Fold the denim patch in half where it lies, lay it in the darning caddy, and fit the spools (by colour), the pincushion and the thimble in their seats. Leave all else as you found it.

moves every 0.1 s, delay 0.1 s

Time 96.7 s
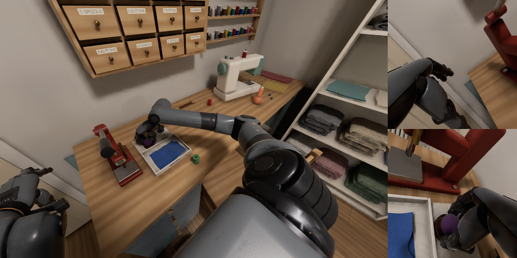C542 R437627361500600500400500491044t516516624i526577625m506577625r485571621e545580335 L388597287471590533560543432096t517513622i529394623m506393625r482393621e438623192 E459543

Rt500499500r499508500
Ri500500499
R501498500r500504500
R501489500t501501500
R501478501m500499499
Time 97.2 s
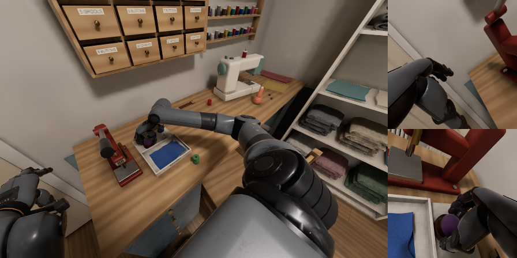C542 R437627361500600500400500491049t516514624i527579624m506580625r485579621e545580335 L388597287471590533560543432096t517513622i529394623m506393625r482393621e438623192 E459543

R503467503
R508465508500501500500t500498500i500502501m500502500r500503500
R517474519501508501500m500503500
R526486529502514503500i500502500
R532495535502516503500
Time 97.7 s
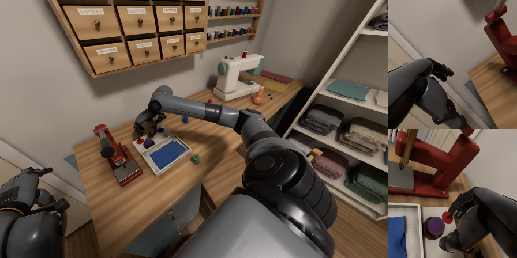C542 R441613365499600501400500496051t517513624i527581625m506581625r484581621e549574337 L388597287472590533560543432096t517513622i529394623m506393625r482393621e438623192 E459543

R534499538502516503500t500499500
R535500539503517503500
R535500540503517503500
R535500539502516503500
R535501539502516503500e517492494
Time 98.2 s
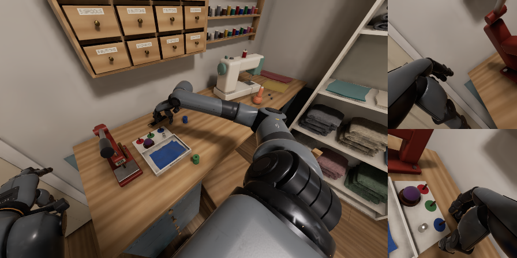C542 R459611386494600506404493527053t517512624i527582625m506582624r484582621e563571333 L388597287472590533560543432096t517513622i529394623m506393625r482393621e438623192 E459543

R534501539503517503500e516491494
R535500539503517503500e513496494
R535500538503517503500e510498495
R534501539503516502500
R534501539503516502500
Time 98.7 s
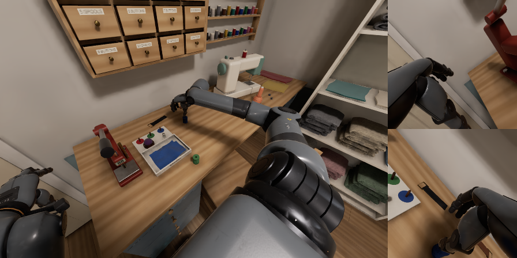C542 R478611407491599513417486555053t517512624i527582625m506582624r484582621e570568330 L388597287472590533560543432096t517513622i529394623m506393625r482393621e438623192 E459543

R534501538502517503500
R535501539503517503500
R535500539503516503500
R534500539503516503500
R533501538503517503500
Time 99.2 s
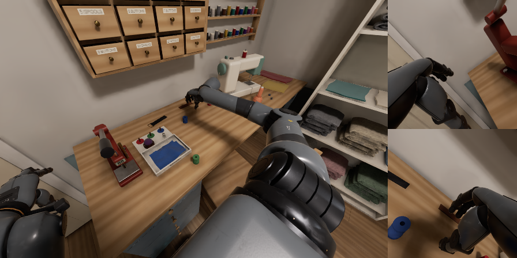C542 R497612429491598520439479576053t517512624i527582625m506582624r484582621e570569330 L388597287471590533560543432096t517513622i529394623m506393625r482393621e438623192 E459543

R533501538503517502500
R534501538503517502500
R534500539503516503500
R532501538503516503500
R530502536503516502500
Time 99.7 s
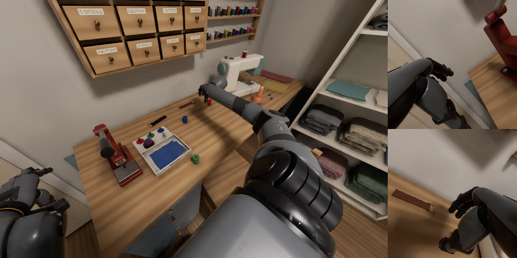C542 R516612450493596527466473590053t517512624i527582625m506582624r484582621e562572333 L388597287471590533560543432096t517513622i529394623m506393625r482393621e438623192 E459543

R526505531503515502500
R516509520502509501500
R507512510501504500500
R502508504
hold
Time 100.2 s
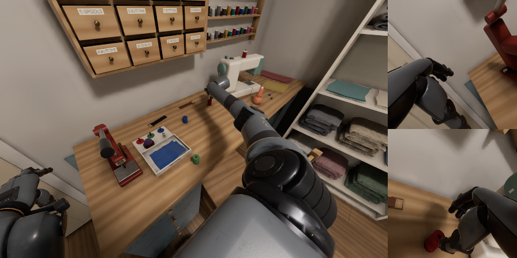C542 R528615464495595531487469594053t517512624i527582625m506582624r484582621e547572338 L388597287471590533560543432096t517513622i529394623m506393625r482393621e438623192 E459543

hold
R500500500
hold
hold
R500507499t500503500i500497500m500497500r500497500
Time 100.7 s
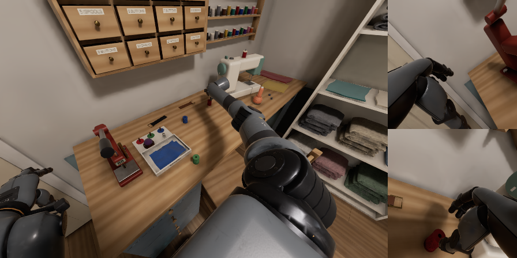C542 R528616464496595531487469594053t517512624i527582625m506582624r484582621e546572338 L388597287471590533560543432096t517513622i529394623m506393625r482393621e438623192 E459543

R500515498t500505500i500495500m500495500r500495500
R500521497i500495500m500495500
R499522497t500502500i500499500m500499500r500497500
R499520497t500506499i500497500m500499500
R500515498t500501500i500499500
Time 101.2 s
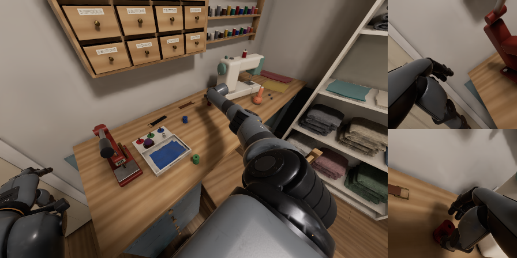C542 R528625463496595531487469594044t517516624i526577625m506577624r485577621e544575337 L388597287471590533560543432096t517513622i529394623m506393625r482393621e438623192 E459543

R500509499t500505500i500496500m500497500
Rt500499500i500500501m500499500
Ri500501500
Rt500502500i500497500m500498500r500497500
Rt500504500i499494499m500495500r500495500
Rr500494500
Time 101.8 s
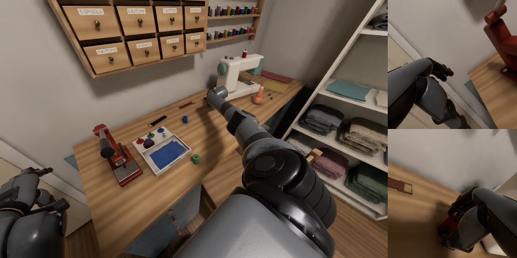C542 R528629463496595531487469594035t517521623i526572625m506573624r485574621e542576337 L388597287471590533560543432096t517513622i529394623m506393625r482393621e438623192 E459543

Rt500504500i500495500m500495500r501494500
Rt500504500i500496500m500495500r501494500
Ri500496500m500495500r501494500
Rt500499500i500501500m500495500r501494500
Rt500503500i500499500m500500499
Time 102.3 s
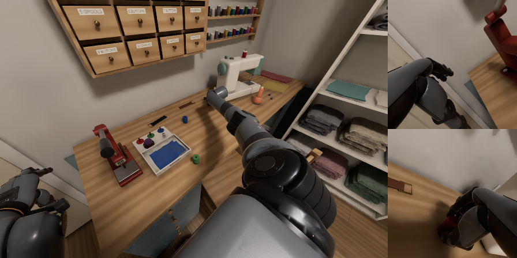C542 R528628463496595531487469594028t517523624i525568625m506567625r486566621e542576337 L388597287471590533560543432096t517513622i529394623m506393625r482393621e438623192 E459543

Rt501509498i500496499m500500499
Rt501511498i500495499
Rt501508498m500499500
Rt501508499i499494499m500497500r500499500
hold
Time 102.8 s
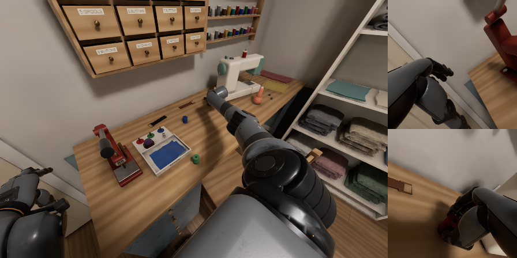C542 R528629463496595531487469594025t517526623i525568625m506567624r486562621e542576337 L388597287471590533560543432096t517513622i529394623m506393625r482393621e438623192 E459543

Rt501508498m500497499
Rt501509498i499493499m500497499r500499500
R500498500
R500489500t501510498i499493498
R500478499
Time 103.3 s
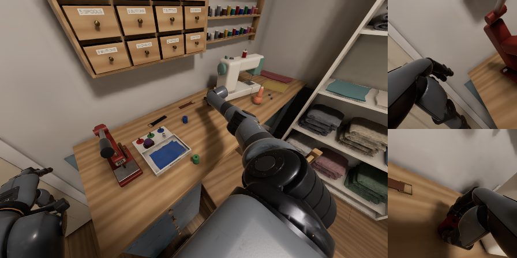C542 R528628463496595531487469594024t517526623i525568625m506566624r486561621e542576337 L388597287471590533560543432096t517513622i529394623m506393625r482393621e438623192 E459543

R498468497
R494463493500499500500e528492496
R485471485500493500500t502512497i499493498m500497499e532492494
R476483477500486500500t502513497i499492498
R469493471500482501500
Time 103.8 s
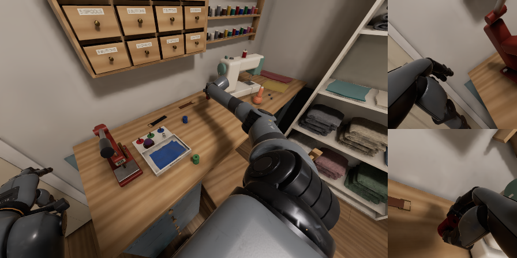C542 R523612458494595531480468593024t516526623i525567624m506566624r486561621e555573335 L388597287472590533560543432096t517513622i529394623m506393625r482393621e438623192 E459543

R465497468500481501500
R464500466499481500500
R463500466499481500500
R463501466500481501500
R463500466500481501500
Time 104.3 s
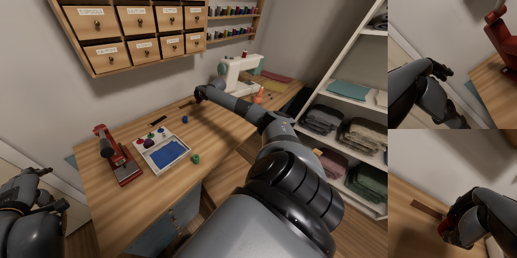C542 R504611441484595527450468581024t516526623i525567625m506566624r486561621e567572331 L388597287472590533560543432096t517513622i529394623m506393625r482393621e438623192 E459543

R463500466499481501500
R464500467499481500500
R463500467500481500500
R463500466500481501500
R463500466499481501500
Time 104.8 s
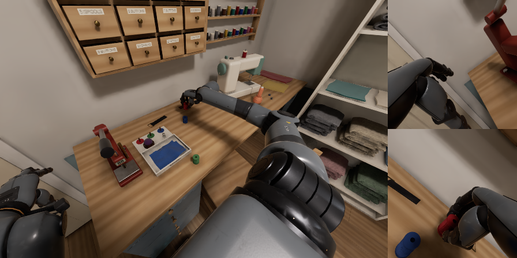C542 R483612422476595520425468558024t516526623i525567625m506566624r486561621e570571329 L388597287471590533560543432096t517513622i529394623m506393625r482393621e438623192 E459543

R463500467499481500500e491501505
R462500467500481500500
R463499467500482500500
R463499467499482500500
R463500467500481500500
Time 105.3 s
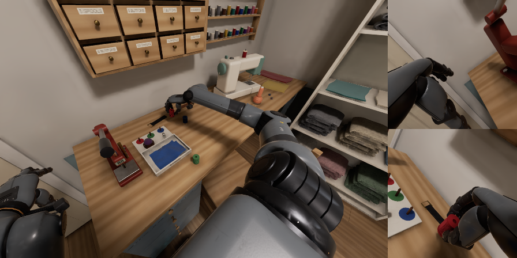C542 R463611403471595510410469529024t516526623i525567625m506566624r486561621e565573332 L388597287471590533560543432096t517513622i529394623m506393625r482393621e438623192 E459543

R463500467500481501500
R463500467499482500500
R463500467499482500500
R463500466500482500500
R463500467500482500500e470503505
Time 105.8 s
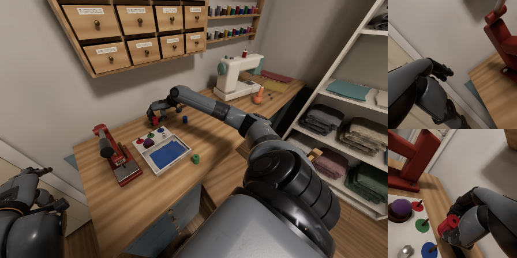C542 R443612385468595499405468497024t516526623i525567625m506566624r486561621e552578335 L388597287471590533560543432096t517513622i529394623m506393625r482393621e438623192 E459543

R463500467500482500500e467501505
R466501469500482500500
R470503473500484500500
R480508482500490500500
R489512491500496500500
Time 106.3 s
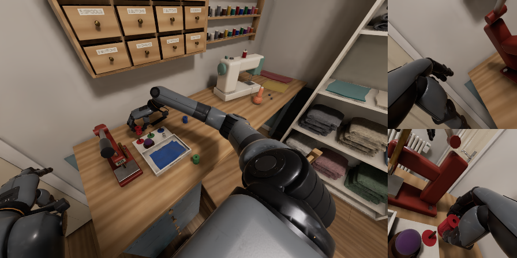C542 R425613368471595489411469467024t516526623i525567625m506566624r486561621e535580337 L388597287471590533560543432096t517513622i529394623m506393625r482393621e438623192 E459543

R496510496
hold
R501500500t503513497m500496499
hold
hold
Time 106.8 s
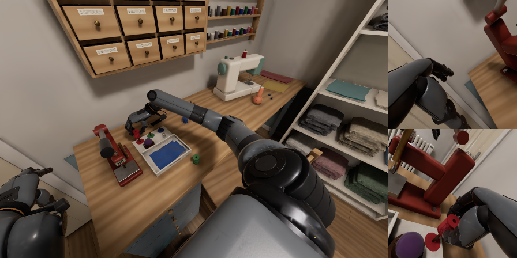C542 R423616367471595489411469466023t517526623i525567625m506565624r486561621e532581336 L388597287471590533560543432096t517513622i529394623m506393625r482393621e438623192 E459543

hold
R500500500500500497500
R499499501500500493500
R498499501500500492500
R499499500500500493500
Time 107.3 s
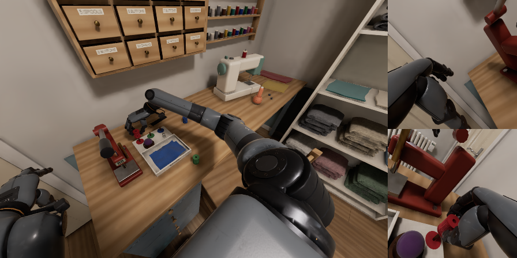C542 R423616367477597489410474466023t517526624i525567625m506565624r486561621e530580336 L388597287471590533560543432096t517513622i529394623m506393625r482393621e438623192 E459543

R500499500500500495500
hold
hold
R500500500
R500502500
R500504499
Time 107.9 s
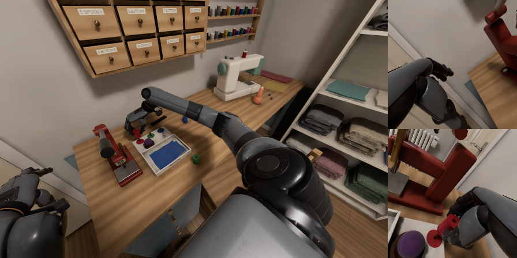C542 R424616367483598489408480466023t517526624i525567625m506565624r486561621e528578337 L388597287471590533560543432096t517513622i529394623m506393625r482393621e438623192 E459543

R500506499
R500506500
R500506500
R500505500
R500505500
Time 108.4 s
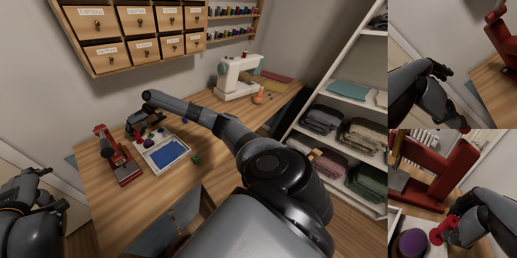C542 R424619367483598488408480466023t517526624i525567625m506565624r486561621e528579337 L388597287471590533560543432096t517513622i529394623m506393625r482393621e438623192 E459543

R500506500
R500506500
R500505500
R500505500
R500506500
